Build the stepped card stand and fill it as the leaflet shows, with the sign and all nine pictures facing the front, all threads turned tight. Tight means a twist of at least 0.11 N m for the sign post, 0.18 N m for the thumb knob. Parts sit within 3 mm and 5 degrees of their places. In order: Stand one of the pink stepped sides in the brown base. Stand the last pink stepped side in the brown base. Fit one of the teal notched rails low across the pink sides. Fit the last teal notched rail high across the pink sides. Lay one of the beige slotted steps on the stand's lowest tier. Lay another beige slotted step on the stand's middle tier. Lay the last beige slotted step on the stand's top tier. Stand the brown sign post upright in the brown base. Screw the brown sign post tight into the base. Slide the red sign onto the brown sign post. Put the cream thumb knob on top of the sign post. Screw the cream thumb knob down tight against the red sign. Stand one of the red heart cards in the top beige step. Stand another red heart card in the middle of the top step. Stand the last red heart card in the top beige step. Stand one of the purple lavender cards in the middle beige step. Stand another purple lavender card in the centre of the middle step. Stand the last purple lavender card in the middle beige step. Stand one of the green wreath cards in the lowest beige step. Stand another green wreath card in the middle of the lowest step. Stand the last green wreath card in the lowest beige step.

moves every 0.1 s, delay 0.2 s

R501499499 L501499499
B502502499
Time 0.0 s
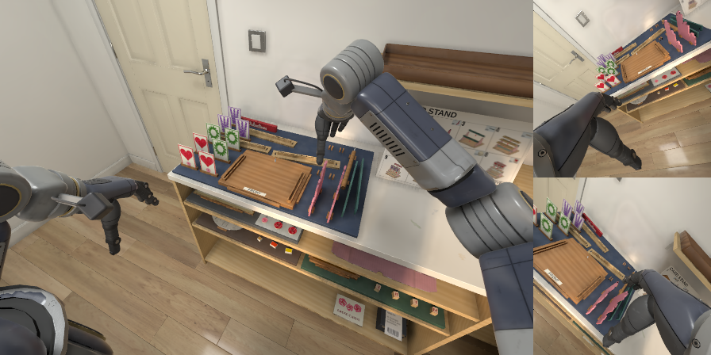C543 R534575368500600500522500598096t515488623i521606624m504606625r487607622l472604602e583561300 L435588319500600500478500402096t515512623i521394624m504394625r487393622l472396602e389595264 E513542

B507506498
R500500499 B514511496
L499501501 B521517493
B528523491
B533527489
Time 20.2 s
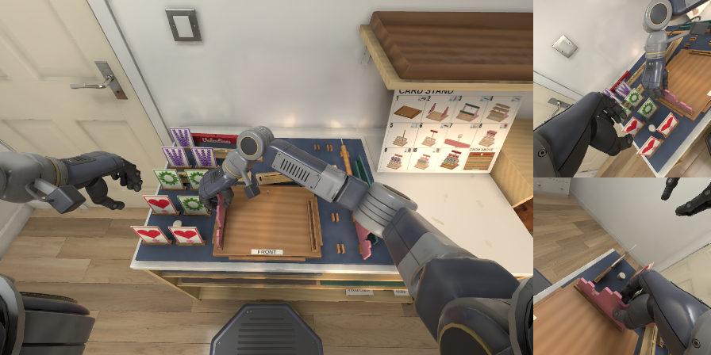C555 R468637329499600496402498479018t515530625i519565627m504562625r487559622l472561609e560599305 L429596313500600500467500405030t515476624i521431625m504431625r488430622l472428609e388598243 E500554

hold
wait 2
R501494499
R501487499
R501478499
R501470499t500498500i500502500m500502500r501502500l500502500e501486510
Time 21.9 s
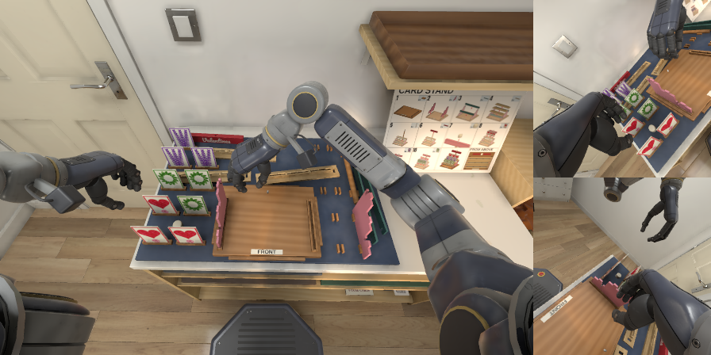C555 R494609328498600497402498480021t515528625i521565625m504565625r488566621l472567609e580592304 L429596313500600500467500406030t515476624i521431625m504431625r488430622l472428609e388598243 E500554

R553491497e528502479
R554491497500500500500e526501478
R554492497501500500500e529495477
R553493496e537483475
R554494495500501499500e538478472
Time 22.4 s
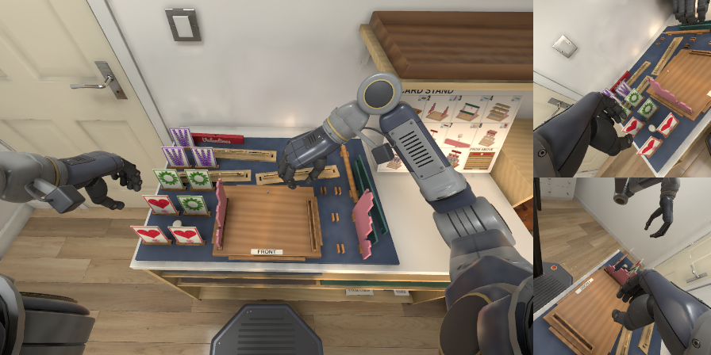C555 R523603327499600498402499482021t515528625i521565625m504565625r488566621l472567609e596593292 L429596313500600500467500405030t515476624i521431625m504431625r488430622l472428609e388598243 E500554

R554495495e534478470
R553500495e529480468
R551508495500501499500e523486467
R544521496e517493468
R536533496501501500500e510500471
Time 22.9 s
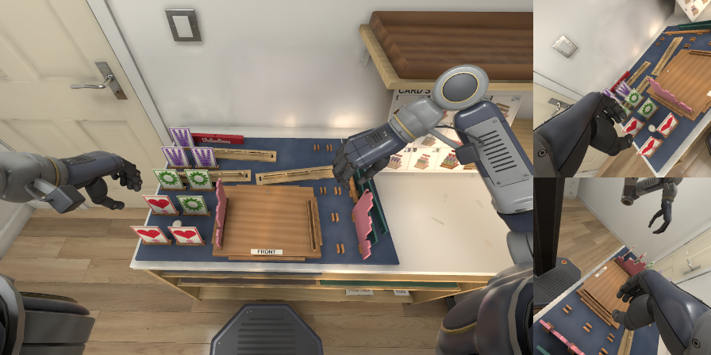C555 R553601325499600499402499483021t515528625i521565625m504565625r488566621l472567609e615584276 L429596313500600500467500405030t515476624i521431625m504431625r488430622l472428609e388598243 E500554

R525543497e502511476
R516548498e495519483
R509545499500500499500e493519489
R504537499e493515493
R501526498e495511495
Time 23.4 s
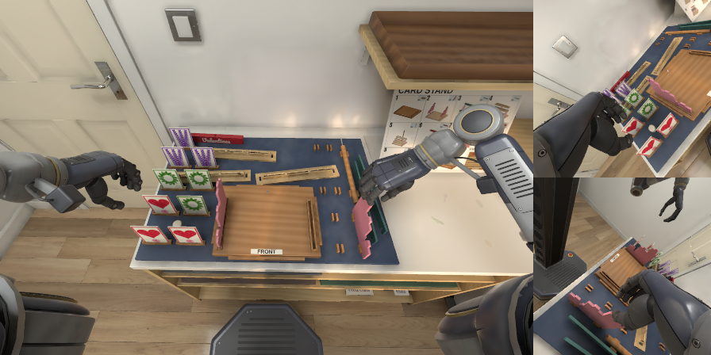C555 R570620323499600500401499484021t515528625i521565625m504565625r488566621l472567609e618587261 L429596313500600500467500405030t515476624i521431625m504431625r488430622l472428609e388598243 E500554

R500516499e497507497
R500507499e498503499
R499502499e499500500
hold
hold
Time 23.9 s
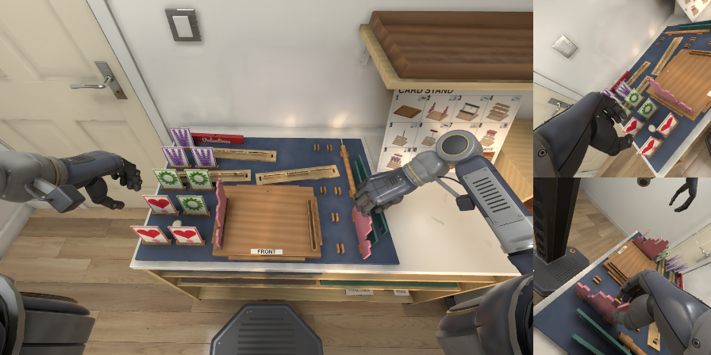C555 R572633323500600500401500484021t515528625i521565625m504565625r488566621l472567609e616592258 L429596313500600500467500405030t515476624i521431625m504431625r488430622l472428609e388598243 E500554

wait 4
R499499500
hold
R500499499
hold
R500500499
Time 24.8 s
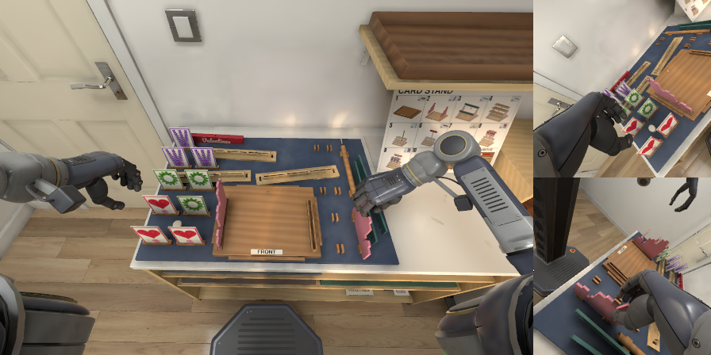C555 R571634323500600500401500484021t515528625i521565625m504565625r488566621l472567609e616592259 L429596313500600500467500405030t515476624i521431625m504431625r488430622l472428609e388598243 E500554

R500503499
R500507499
R500513499
R500516499t500505500i500496500m500496500r500496500l500495500
R500514499t500506500i500495500m500495500l500494500
R500509499t500506500i500495500m500495500r500495500l500494500
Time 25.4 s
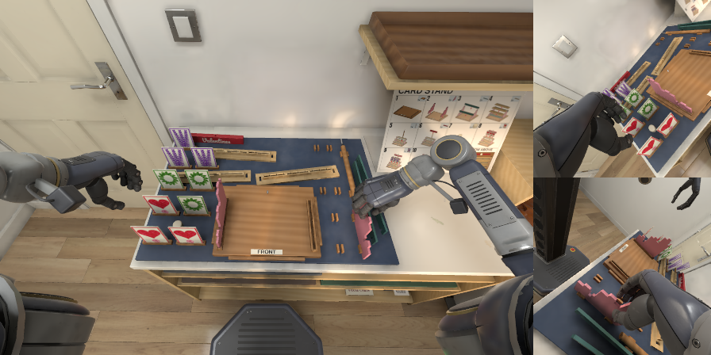C555 R571638323500600500401500484021t515529625i521565625m504565625r488566621l472567609e615594258 L429596313500600500467500405030t515476624i521431625m504431625r488430622l472428609e388598243 E500554

R500504499t500505500i500494500m500495500r500495500l500494500
R500501499t500505500i500494500m500495500r500495500l500494500
Rt500505500i500494500m500495500r500495500l501494500
Rt500501500i500499500m500495500r500495500l501495500
Rt500503499i500497499m500499500r500494500l500495500
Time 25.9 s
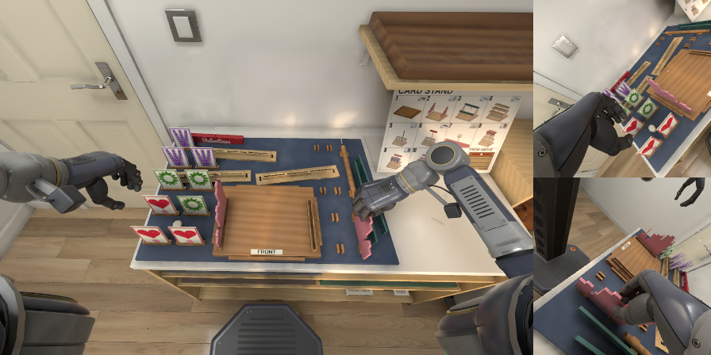C555 R571642323500600500401500484005t515537625i521557626m504556626r488557622l472557610e614595258 L429596313500600500467500405030t515476624i521431625m504431625r488430622l472428609e388598243 E500554

Rt501512496i499493497m500499498r500494500
Rt502521492i499488495m500497497
Rt502526489i499485494m500494497
Rt502524489r500496498
R500499499i498485494m500495498
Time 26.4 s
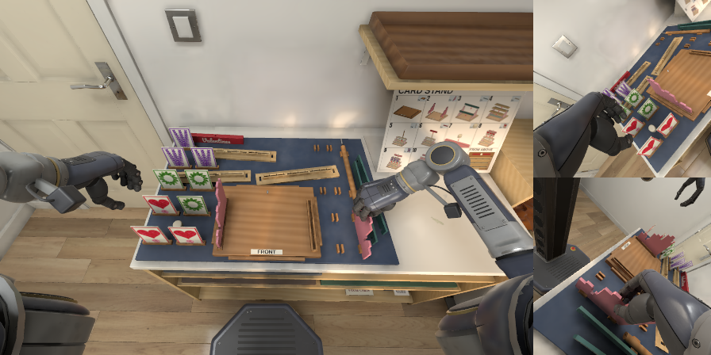C555 R571642323500600500401500484001t516539624i521556626m504554624r488551622l472551610e614595258 L429596313500600500467500405030t515476624i521431625m504431625r488430622l472428609e388598243 E500554

R500496499t502523490r501495498
R500492499
R500486499
R500482499
R500484499
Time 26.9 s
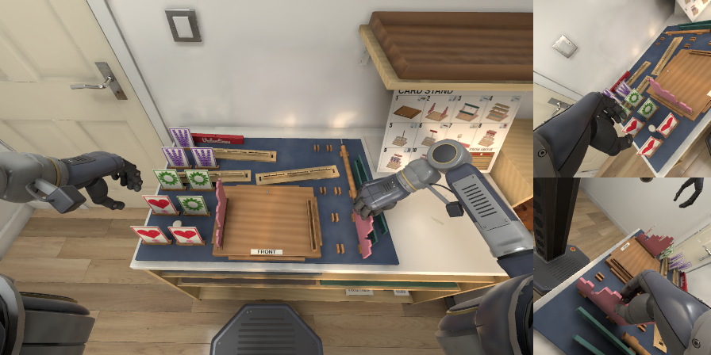C555 R571639323500600500401500484000t516539624i521556626m504553625r488550622l472551610e614595258 L429596313500600500467500405030t515476624i521431625m504431625r488430622l472428609e388598243 E500554

R500489499e504493503
R500495499
hold
Rt501523490
hold
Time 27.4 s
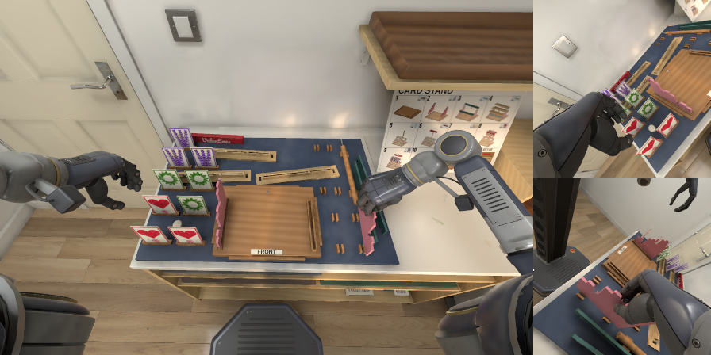C555 R571634323500600500401500484000t516539624i521556626m504553625r488549622l472551610e616592258 L429596313500600500467500405030t515476624i521431625m504431625r488430622l472428609e388598243 E500554

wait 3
R494498500
R487497501
R476495503499499500500
R467491504498499501500t500523490i499484493m501497498
R459484505498500501500e495496525
R455478506498500501500e494493530
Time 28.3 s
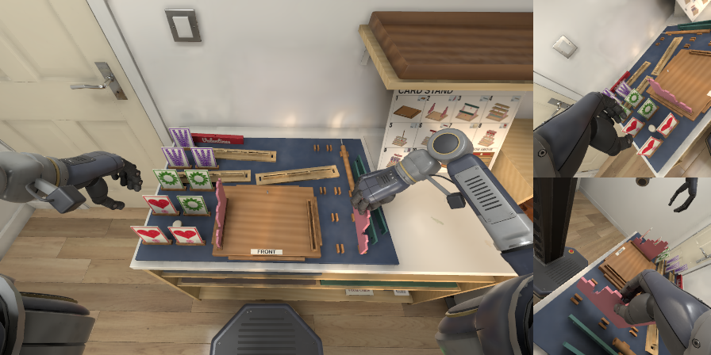C555 R566633324500600499401500484000t516539624i521556626m504553625r488549622l472551610e615593262 L429596313500600500467500405030t515476624i521431625m504431625r488430622l472428609e388598243 E500554

R453478506498500501500e490493534
R453485505498500501500e487495532
R464503504499500501500
R478519503499500501500
R490521501
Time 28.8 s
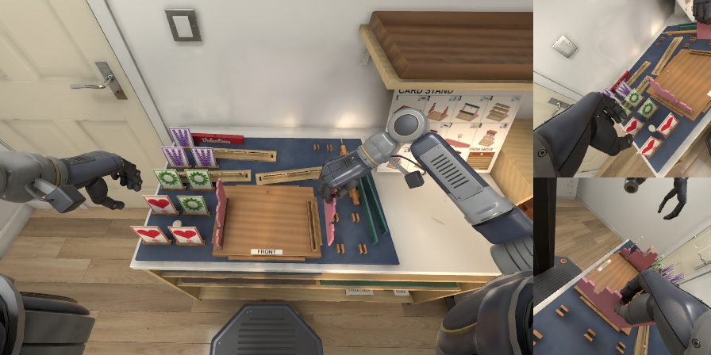C555 R541623327499600495401498483000t515539624i519556626m505553624r488549622l472551610e610590278 L429596313500600500467500405030t515476624i521431625m504431625r488430622l472428609e388598243 E500554

R498515499
R501507498
hold
hold
hold
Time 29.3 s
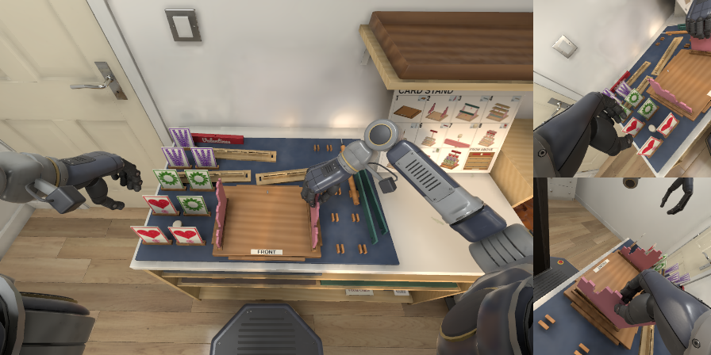C555 R535631328498600493401497483000t515539624i519556626m505553624r488549622l472551610e606594279 L429596313500600500467500405030t515476624i521431625m504431625r488430622l472428609e388598243 E500554

Rt500522490m500497499r500496498
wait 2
R501502499500497501500
R501504499500494501500
R500506499500495501500
R500507499
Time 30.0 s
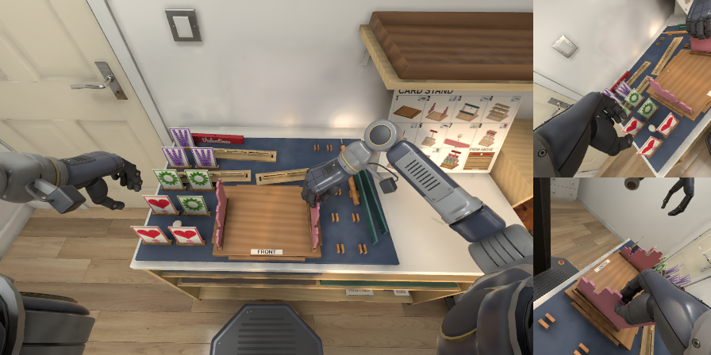C555 R535632328497600493402496480000t515539624i519556626m505553625r487549621l472551610e606594280 L429596313500600500467500405030t515476624i521431625m504431625r488430622l472428609e388598243 E500554

R501505499
hold
hold
R500499499
hold
hold
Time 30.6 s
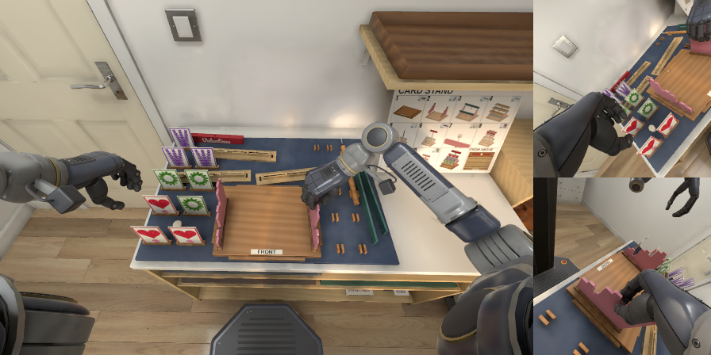C555 R535635328497600493403495477000t515539624i519556626m505553625r487549621l472551610e605595280 L429596313500600500467500405030t515476624i521431625m504431625r488430622l472428609e388598243 E500554

hold
R500500500
R500501501t499522491i501483493m499498500
R500502499502500500500
R500503496504500500500
R500504495i497485494
R500506496501499500500e502500498
R500506496
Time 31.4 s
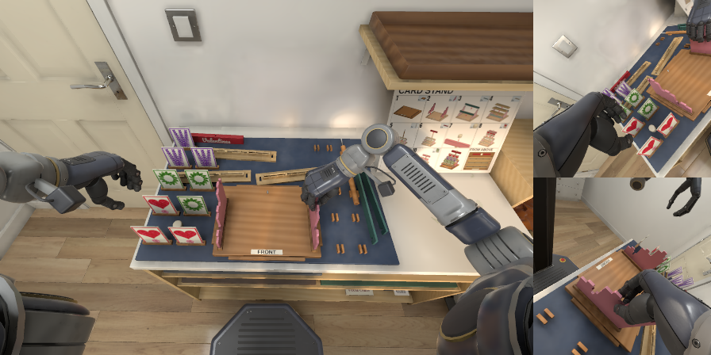C555 R535635329497600496403496477001t516539624i523556626m504553625r487548621l472551610e606596278 L429596313500600500467500405030t515476624i521431625m504431625r488430622l472428609e388598243 E500554

hold
Ri500484493
hold
R500502497
R500498496500500500500
R501494496501500500500
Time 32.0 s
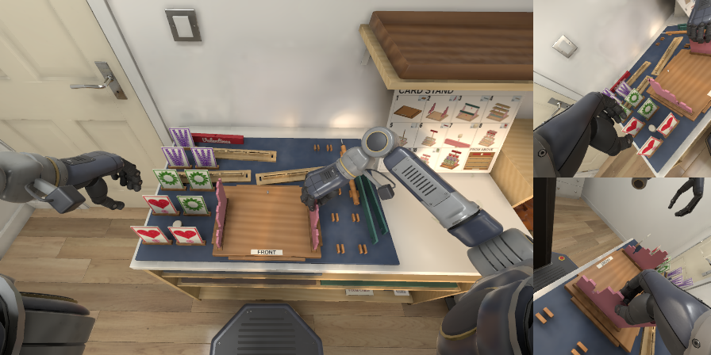C555 R535636328497600498403496477001t514539624i521556626m503553625r487548621l472551610e606595278 L429596313500600500467500405030t515476624i521431625m504431625r488430622l472428609e388598243 E500554

R501491496502499500500
R500490497502499500500
R500493498
hold
hold
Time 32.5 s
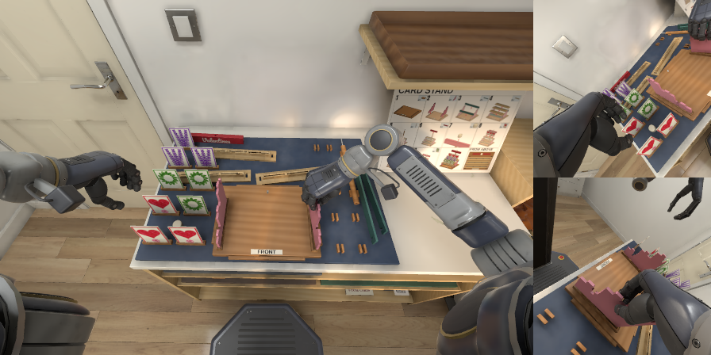C555 R535633328497600500403497477001t514539624i521556626m503553625r487549622l472551610e607595278 L429595313500600500467500405030t515476624i521431625m504431625r488430622l472428609e388598243 E500554

hold
hold
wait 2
R500498500500503500500
R500498500500506500500
hold
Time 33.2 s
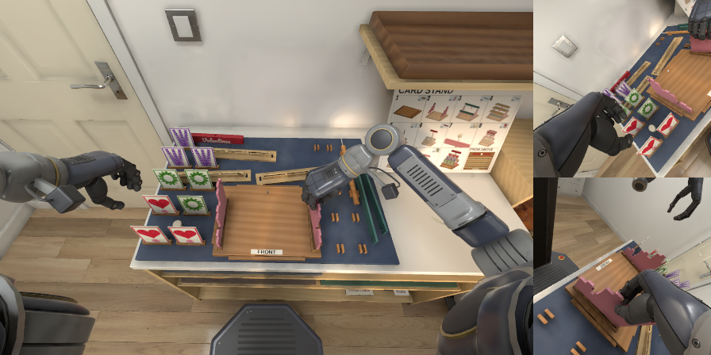C555 R535632328497600500403497477001t514539624i521556626m503553625r487549622l472551610e607595278 L429596313500600500467500405030t515476624i521431625m504431625r488430622l472428609e388598243 E500554

hold
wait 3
Rt501522491i499485494r502495497
hold
hold
hold
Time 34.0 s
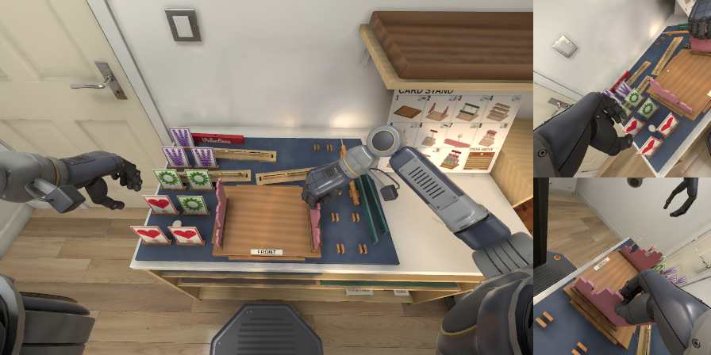C555 R535632328497600500402497482001t514539624i522556626m503553625r487549622l472551610e607595276 L429596313500600500467500405030t515476624i521431625m504431625r488430622l472428609e388598243 E500554

hold
R501500499
hold
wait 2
R500500499500502500500
R500502500500504500500
